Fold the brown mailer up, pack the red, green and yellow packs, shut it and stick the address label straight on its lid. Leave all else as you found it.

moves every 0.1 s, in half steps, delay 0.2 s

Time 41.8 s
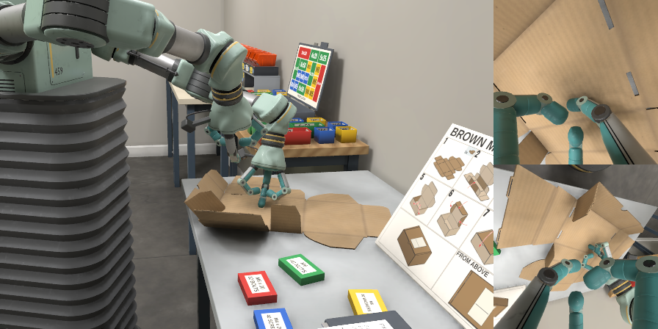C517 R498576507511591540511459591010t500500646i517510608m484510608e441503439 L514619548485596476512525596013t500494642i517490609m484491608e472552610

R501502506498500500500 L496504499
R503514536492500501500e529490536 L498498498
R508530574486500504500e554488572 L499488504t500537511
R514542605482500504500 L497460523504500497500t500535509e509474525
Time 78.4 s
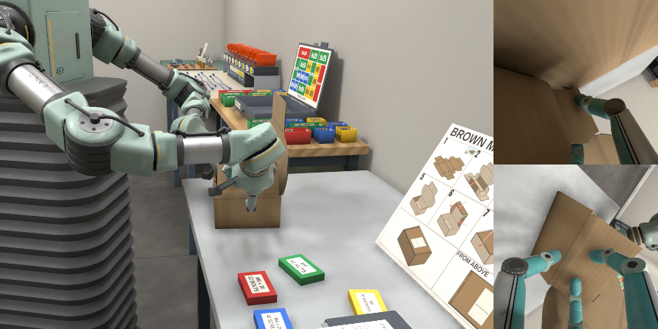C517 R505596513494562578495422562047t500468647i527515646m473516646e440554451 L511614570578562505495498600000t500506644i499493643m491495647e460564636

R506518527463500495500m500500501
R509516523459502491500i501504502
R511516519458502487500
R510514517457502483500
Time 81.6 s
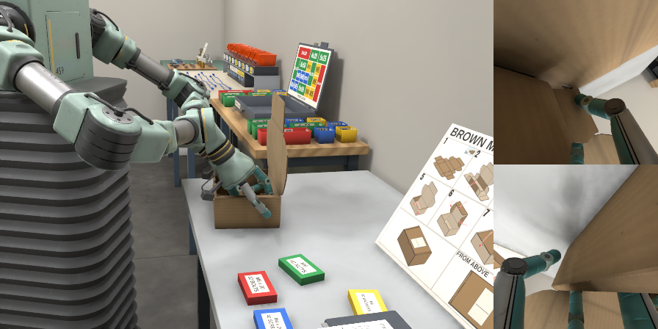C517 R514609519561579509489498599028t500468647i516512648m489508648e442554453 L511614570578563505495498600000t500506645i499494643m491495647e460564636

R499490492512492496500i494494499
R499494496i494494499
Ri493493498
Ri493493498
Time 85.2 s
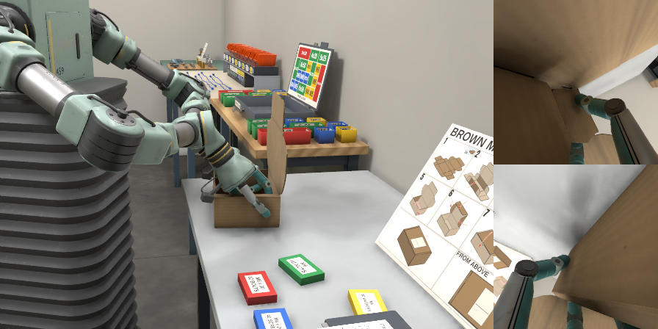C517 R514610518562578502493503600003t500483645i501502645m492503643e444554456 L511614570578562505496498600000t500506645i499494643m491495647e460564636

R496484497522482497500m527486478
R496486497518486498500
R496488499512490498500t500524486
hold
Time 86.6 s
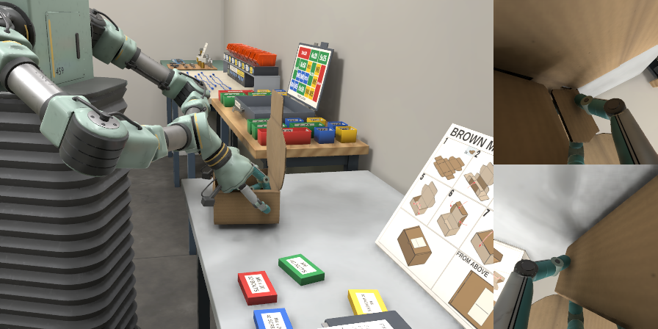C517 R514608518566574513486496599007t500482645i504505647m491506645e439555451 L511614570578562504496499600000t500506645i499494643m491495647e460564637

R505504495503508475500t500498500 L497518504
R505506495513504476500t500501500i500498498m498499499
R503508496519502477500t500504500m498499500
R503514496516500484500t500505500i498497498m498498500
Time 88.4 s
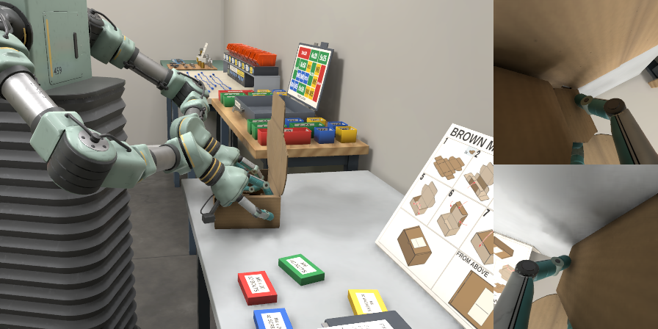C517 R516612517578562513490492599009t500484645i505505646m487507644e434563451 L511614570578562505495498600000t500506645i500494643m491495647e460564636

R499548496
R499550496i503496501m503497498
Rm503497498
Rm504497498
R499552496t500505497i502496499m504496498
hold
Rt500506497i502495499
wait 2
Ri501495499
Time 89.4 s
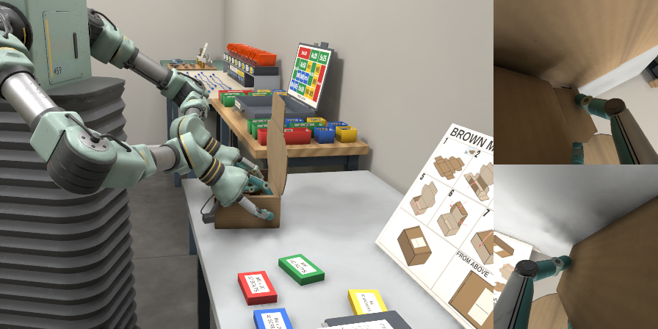C517 R516612517578561512490493599009t500485644i506506646m489506644e434563452 L511614570578562505495498600000t500506645i500494643m491495647e460564635

R499554496
Rt500507497
Rm502496498
Ri500495499
Rt500507497
Ri500494499
Rt500508496
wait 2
R499538496501504492500e485524508
R500526498493504491500t500508496i499494499e491520511
R500530498491502491500t500508496m502495498e490524513
R500538500t500508496e486532514
R500546500i501492498
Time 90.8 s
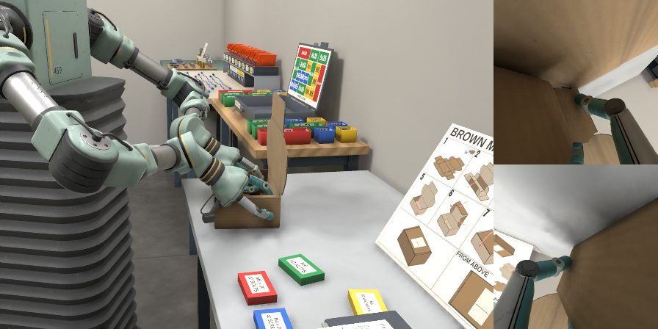C517 R516612517577563510490496599009t500486644i505506646m488507644e435562452 L511614570578562505495498600000t500507645i500494643m491495647e460564636

R500554500
hold
R500556498i501491498
Rm503494498
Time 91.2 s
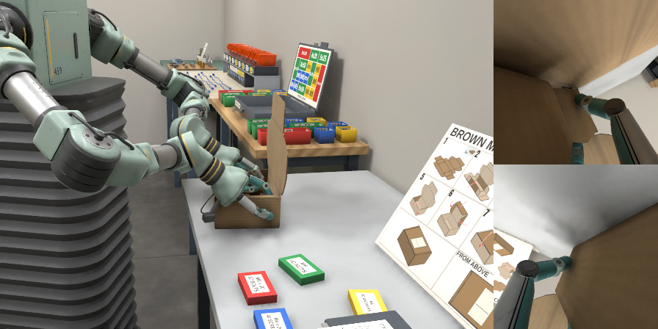C517 R516612517578562510488499599008t500486644i505506646m488507644e436563453 L511614570578562505495498600000t500507645i500494643m491495647e460564636

Ri501491498
hold
Ri501490498
Rm502495498
hold
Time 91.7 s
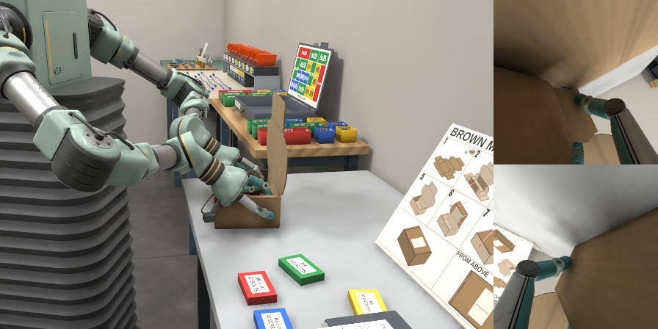C517 R516612517578562509487501599008t500486644i506506646m489506644e436563453 L511614570578562505495498600000t500507645i500494643m491495647e460564636

Rt500508496i500489498
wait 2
Rm501495498
Ri500488497
hold
R498550498513508494500
R499540496522508495500
R499530496529508494500
R499520494533506494500t500509496i500488497
R499520494527504492500
R501528494i501489497
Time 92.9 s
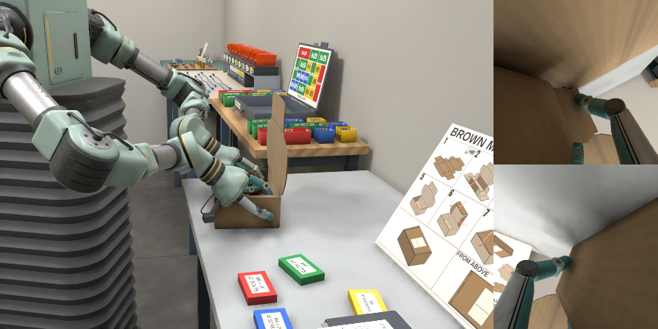C517 R516612517577562514490490599008t500485644i505504646m488506644e435563451 L511614570578562505495498600000t500506645i500494643m491495647e460565636

R501538494m501494498
R499548494t500511495
R499550494m501494498
R499550494i500491497
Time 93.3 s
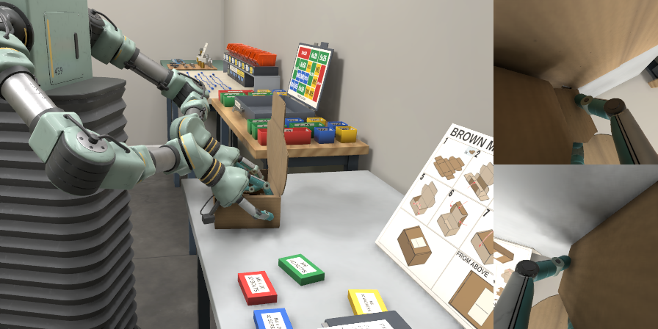C517 R516612518577562516492485599008t500484645i506504646m488506644e434563450 L511614570578562505495498600000t500506645i500494643m491495647e460565636

hold
R499552494509500493500t500512494
hold
Ri499491496
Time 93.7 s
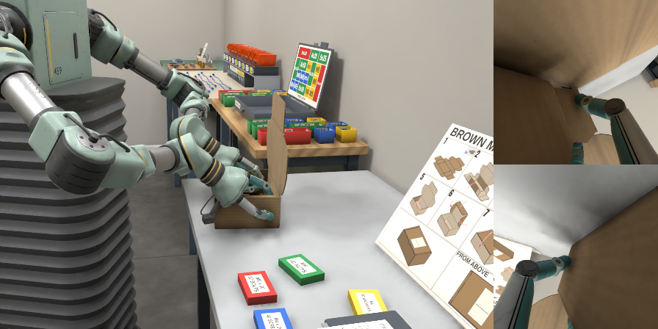C517 R516612518578561515491487599008t500485644i506504646m489506644e434563451 L511614570578562505495498600000t500507645i500494643m491495647e460565635

Rt500512494
Rm500494498
Ri498492497
Rt500512494
Rt500513494
hold
Ri497492497
Rt500513493
Rt500515493i495491497m501492498
R497540494505500493500t500512493i498492497m499493498
R497520496497498492500i498492497m498493499
R498500498489498491500
R498480500480498488500t500511494
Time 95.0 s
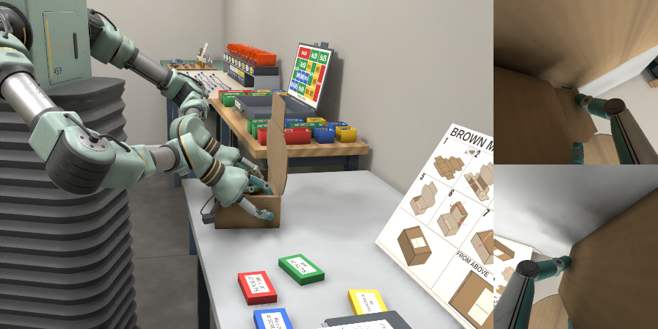C517 R516612517578562513492489599008t500486644i506505646m489507644e434563451 L511614570578562505495498600000t500507645i500494643m491495647e460565635

R498472502477500491500
R495474507480504505500e525486521
R493484509484508518500
R489496511486510528500t500510494i499490496
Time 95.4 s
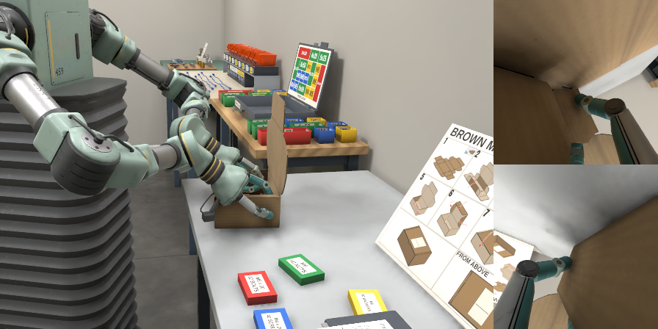C517 R516610517578562509491498600008t500486644i506506646m488507644e436563453 L511614570578562505495498600000t500507645i499494643m491495647e459565636

R489502511490508528500
R489502510492506519500t500510494m499493498
Rt500511494
Rt500512494m499495499
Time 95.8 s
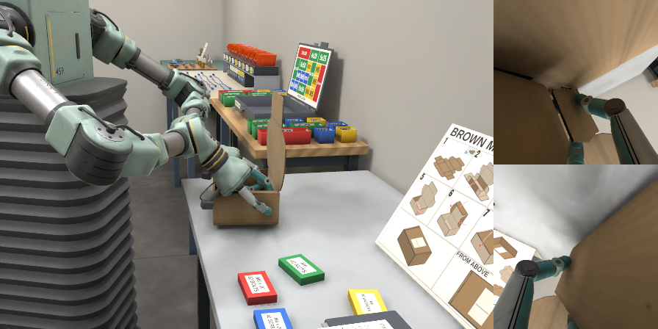C517 R515610518569572500495504600008t500484644i505504645m488505644e441559457 L511614570578562504496499600000t500506645i499494643m491495647e460564636

Ri500493498m499497500
Rt500513494
Rt500508497i503494500m495501503
Rt500499501i503499501m500502503
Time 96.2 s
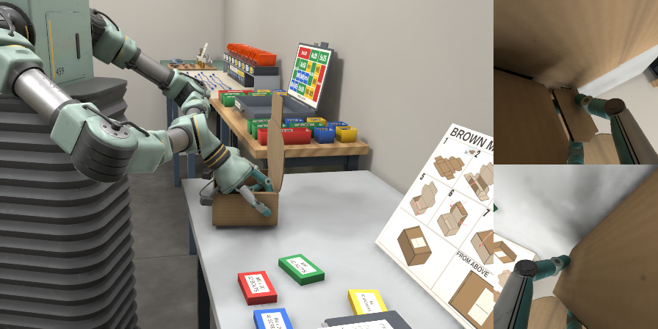C517 R515610518568574499496506600009t500483645i506504645m487504643e441559457 L511614570578562504497499600000t500506645i500494643m491495647e460564636

Rt500496502i503501502m501503503
Rm504501501
Rm505499500
R498498502i501500500m505498500
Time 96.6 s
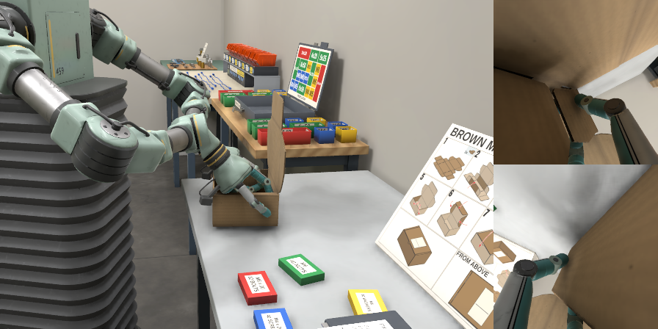C517 R514610518567574499496505600015t500478647i508505647m487507647e441559458 L511614570578562504496498600000t500506645i500494643m491495647e459564636

Rm504498500
Rm504498500
Rm505497500
Rt500503499i498498499m502499499
Rt500514494i485490490m514492490
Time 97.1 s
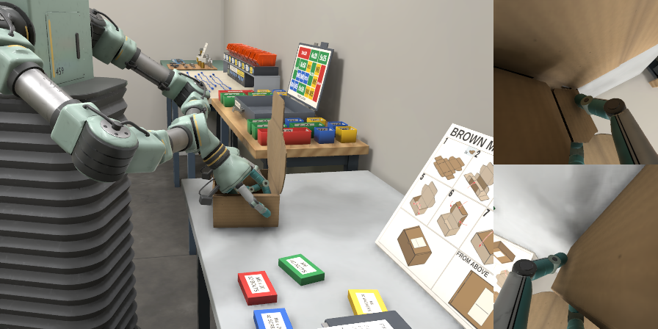C517 R514610519567574499496505600012t500478647i509506647m493505647e441559458 L511614570578562505496498600000t500506645i500494643m491495647e459565636

Rt500524487i473483478m525485478
Rt500529483i469481471m530482471
R496496503504496501500i471484473
R496492501510492503500
R496490501515486504500
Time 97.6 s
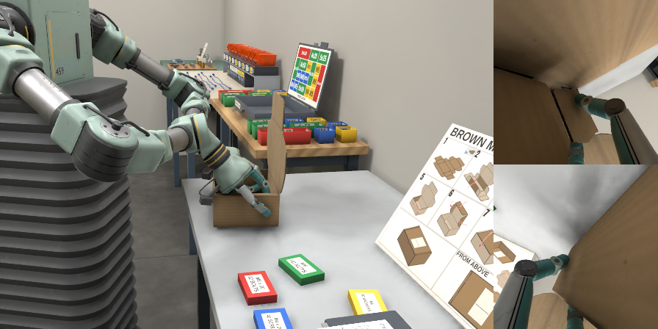C517 R514610518567574499496505600003t500482646i505502644m495502645e441559457 L511614570578562504496498600000t500506645i499494643m491495647e459564636

R496488499517484506500
R496486499519482506500
R496486499521484505500
R496486499517486506500
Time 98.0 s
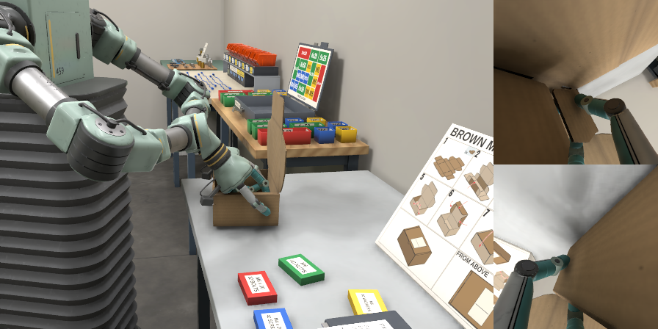C517 R514609518565575508489498599003t500483645i505502644m495502645e440557452 L511614570578562504496498600000t500506645i499494643m491495647e459564636

hold
hold
Rt500524486
hold
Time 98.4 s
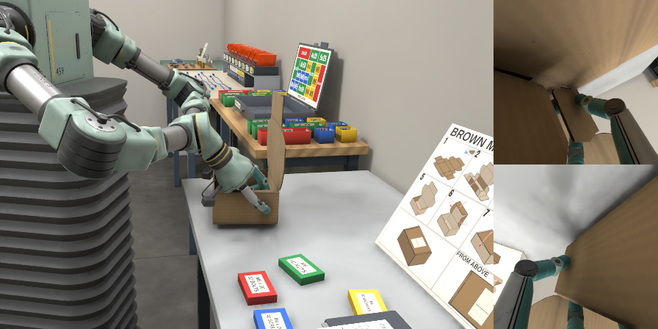C517 R514608518562576518483490598003t500483645i505503645m495502645e438555449 L511614570578562504497499600000t500506645i499494643m491495647e459564637

R498496502502498500500
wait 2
Rt500523487i472484474m528484474
R500498500495504495500t500512495i485492490m515492490
R502500498488508487500t500499500i499500500m500500501
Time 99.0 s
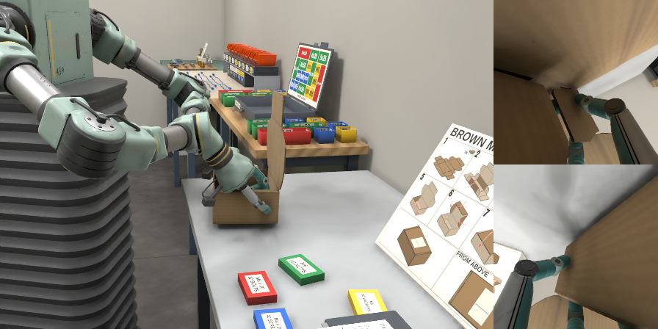C517 R514608518562576519483490598003t500483645i505503645m495502645e438555449 L511614570578562504497499600000t500506645i499494643m491495647e459564637

R503502496482512482500t500498500i501501500m499500500
R505502493481514478500t500497500i502501499m498501499
R507504493491512477500t500497500i502500499m498500499
R507504493503508477500t500498500
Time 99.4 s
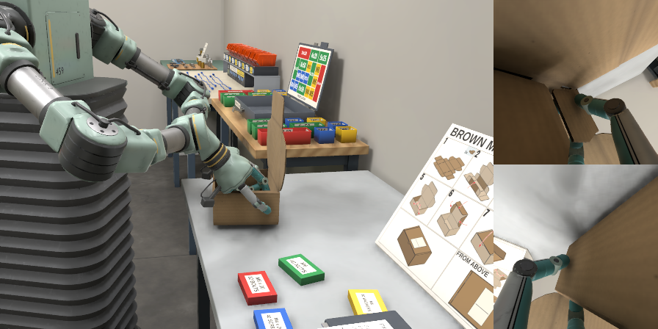C517 R514608518569572510487499599009t500481645i508505646m494505646e438558452 L511614570578562504496499600000t500506645i499494643m491495647e459564636

R507506493513504476500t500502500m497499500
R505506493517502478500t500504499i499498498m497498499
R503514494514502482500t500505499
R503522496511502489500i499497498m497497499
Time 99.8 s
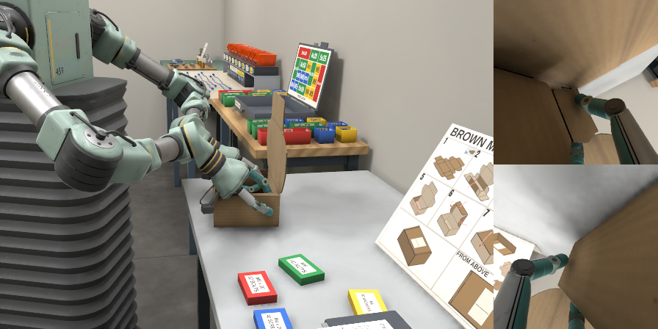C517 R516609517578562511490495599011t500482645i509506645m492507645e435563452 L511614570578562505496498600000t500507645i500494643m491495647e459565636

R503530496507502495500t500502500m497496500
R501534496i499497499
R499542496504500499500m498496500
R501550494504500499500t500502500i500497500m499495500
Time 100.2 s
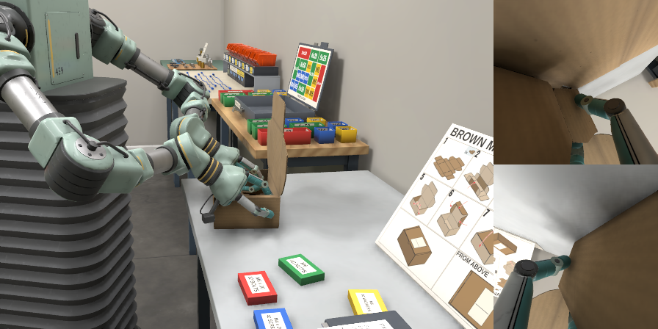C517 R516611517580559513491491599009t500484645i508506644m491507645e432566451 L511614570578562505495498600000t500507645i500494643m491495647e460565636

R501550494
Ri502497501
Rt500503499m502495499
hold
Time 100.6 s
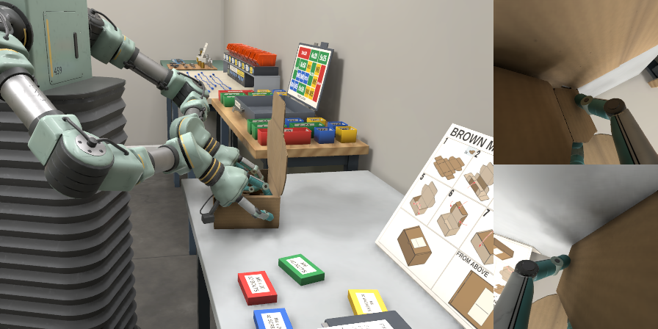C517 R516612517577562513490491599010t500483646i507505644m488506646e433565451 L511614570578562505495498600000t500507645i500494643m491495647e460564635

Rt500504499m503495499
Rt500504498i502497500m503495498
Rm504495498
R501544494t500504498
Rm504495497
Rm504494497
Rt500505498
Rm504494497
R501546494m505494496
R501550494t500505497
hold
Rt500506497m505494496 Lm533519470
hold
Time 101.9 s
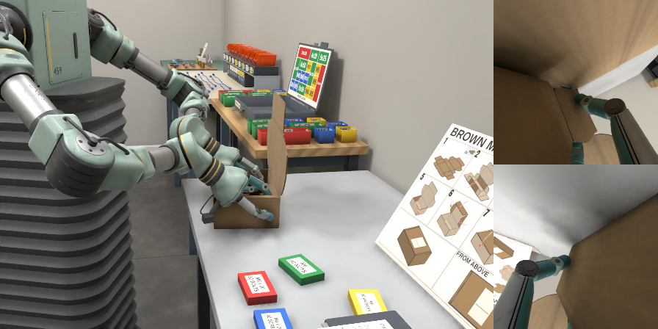C517 R516612517578562513490492599009t500484645i509505645m490505645e433565452 L511614570578562505495498600000t500507645i500494643m491495647e460565635

Ri502496500
Rm505493496
hold
Rt500506497
Rt500507497
hold
R501552494m506493496
R501554494t500507497
Rt500508497
Rt500508496m506492495
hold
Ri501496500
Rt500508496
hold
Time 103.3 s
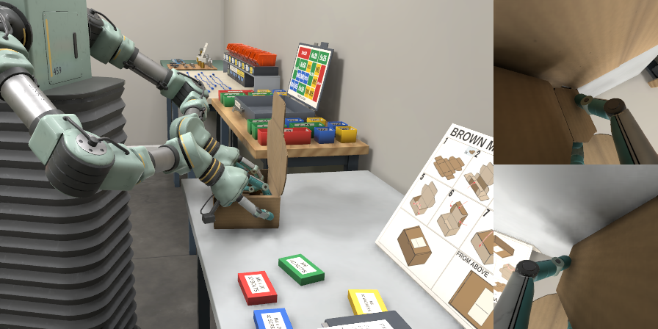C517 R516612517578561512490493599008t500484645i509505645m491505645e433565452 L511614570578562505495498600000t500506645i500494643m491495647e460565635

hold
Rt500509496m506491495
hold
Rt500509495
R499548494505502493500i500495499
R499532496495502493500e487522510
R499526496491502491500e491520511
R500532498e488524514
R502540498e484532514
R502550498i502494499m506490495e482536517
